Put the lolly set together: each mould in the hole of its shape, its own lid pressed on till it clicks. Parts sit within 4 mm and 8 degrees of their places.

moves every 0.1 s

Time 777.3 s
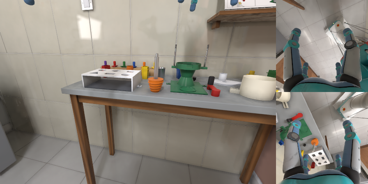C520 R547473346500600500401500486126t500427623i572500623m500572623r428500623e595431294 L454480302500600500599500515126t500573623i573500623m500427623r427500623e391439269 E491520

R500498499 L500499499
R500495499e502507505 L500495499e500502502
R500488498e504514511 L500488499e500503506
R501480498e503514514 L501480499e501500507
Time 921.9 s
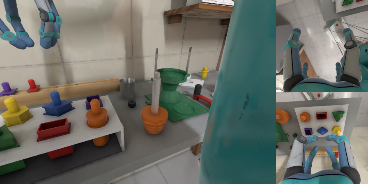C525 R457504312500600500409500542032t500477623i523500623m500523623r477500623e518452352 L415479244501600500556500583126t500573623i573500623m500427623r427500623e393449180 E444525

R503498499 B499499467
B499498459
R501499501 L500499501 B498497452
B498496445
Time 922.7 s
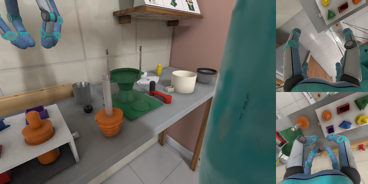C525 R457504312499600500409499542032t500477623i523500623m500523623r477500623e521452352 L415479245500600500556500583126t500573623i573500623m500427623r427500623e392449184 E444525

B496485423
B495482422
B494479423
L500499501 B493476422
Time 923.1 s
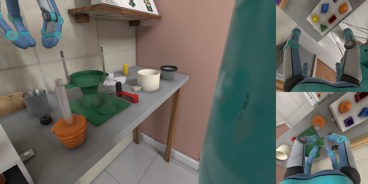C525 R457504312499600500409499542032t500477623i523500623m500523623r477500623e518452352 L415479245500600500556500583126t500573623i573500623m500427623r427500623e393449180 E444525

B493473420
B494470418
B495467422
B496464428
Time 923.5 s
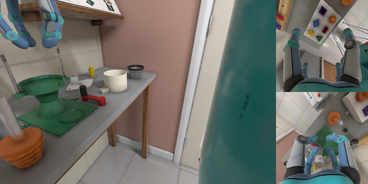C525 R457504312499600500409499543032t500477623i523500623m500523623r477500623e518452352 L415479245500600500556500583126t500573623i573500623m500427623r427500623e393449180 E444525

R500499499 B498462431
B500460434
B502458441
B503456453
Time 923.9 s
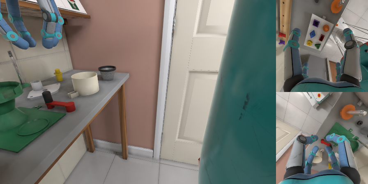C525 R457504312499600500409499542032t500477623i523500623m500523623r477500623e521452352 L415479245500600500556500583126t500573623i573500623m500427623r427500623e392449184 E444525

L500499499 B504454472
B504452486
R500498498 B504451489
hold
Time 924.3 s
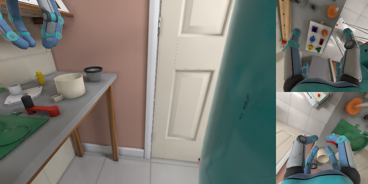C525 R457504312500600500409500542032t500477623i523500623m500523623r477500623e518452352 L415479245501600500556500583126t500573623i573500623m500427623r427500623e393449180 E444525

hold
hold
hold
hold
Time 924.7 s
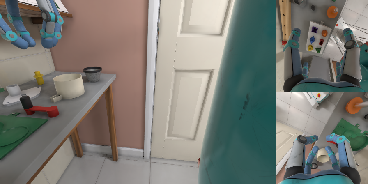C525 R457504312500600500409500543032t500477623i523500623m500523623r477500623e518452352 L415479245501600500556500583126t500573623i573500623m500427623r427500623e394449180 E444525

hold
hold
hold
B500500500 E503500
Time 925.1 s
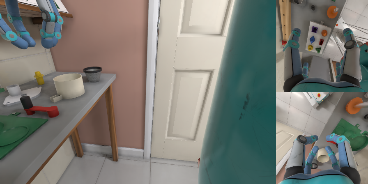C525 R457504312499600500409500542032t500477623i523500623m500523623r477500623e518452352 L415479245501600500556500583126t500573623i573500623m500427623r427500623e393449180 E444525

E518500
E543499
R500498497500499500500 L500498497 E573498
R497499498 L499499497500499500500 E602498
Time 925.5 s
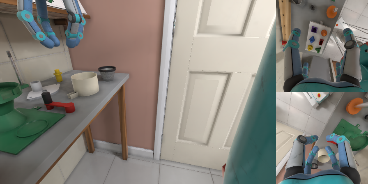C525 R470504318500600500416500555032t500477623i523500623m500523623r477500623e535452348 L418479257500600500567500574126t500573623i573500623m500427623r427500623e387449196 E452525

R500498499 E627497
R503498500 L503498500 E647496
R503499500500501500500 L502499501500501500500 E660496
E666496
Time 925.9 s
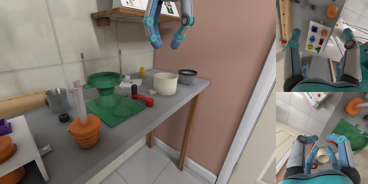C524 R525504320500600500461500592032t500477623i523500623m500523623r477500623e596453309 L448479298500600500597500524126t500573623i573500623m500427623r427500623e389450265 E486524

L500499500 E665496
E656496
E640496
E617497
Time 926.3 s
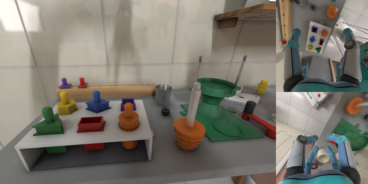C523 R577505283500600500529500596032t500477623i523500623m500523623r477500623e626453230 L504479315500600499590500457126t500573623i573500623m500427623r427500623e437450327 E525523

E589498
E558499
hold
hold
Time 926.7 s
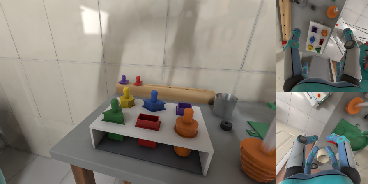C523 R591505257500600500557500582032t500477623i523500623m500523623r477500623e620453191 L531480310500600499573500431126t500573623i573500623m500427623r427500623e471450342 E543523

hold
hold
hold
hold
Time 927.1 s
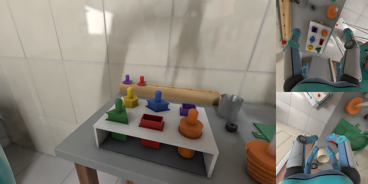C523 R591505256500600500558500581032t500477623i523500623m500523623r477500623e619453189 L532480309500600499572500430126t500573623i573500623m500427623r427500623e473450342 E544523

L499499501t500499500i499500500m500501500r501500500
L496503509500501500500t500491500i491500500m500509500r509500500e490498503
L493508519500502500500t500488500i488500500m500512500r512500500e481496505
L489515530500503500500t500489500i489500500m500511500r511500500e473495506
